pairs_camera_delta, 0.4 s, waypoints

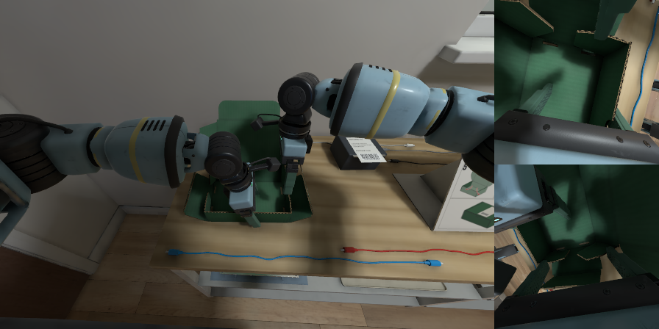R 104 26 474, 0 80 60, 9 -60 80, 108. L 23 116 485, 33 65 69, -2 73 -68, 88. Base. Camera 454, 0 -67 -74

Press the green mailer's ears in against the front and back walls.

R: position x=-1 y=+36 z=-21 rotation rx=+1.6 ry=+0.0 rz=+0.0 grip=-1 | L: position x=+0 y=+8 z=+10 rotation rx=-2.3 ry=-0.1 rz=+0.4 grip=+1 | base forward=+0 left=+0 turn_left=+0.0
